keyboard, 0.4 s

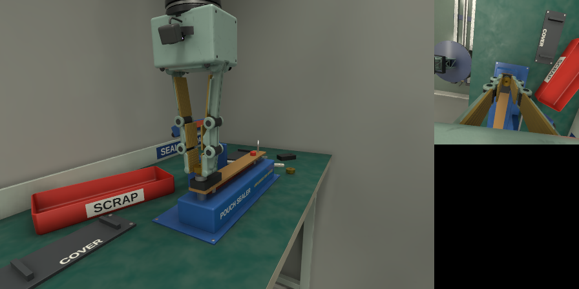R -35 126 411, 0 100 -1, -86 0 50, 24. Camera 257, -1 23 97, 100 3 0

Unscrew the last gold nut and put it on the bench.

> q36 x24
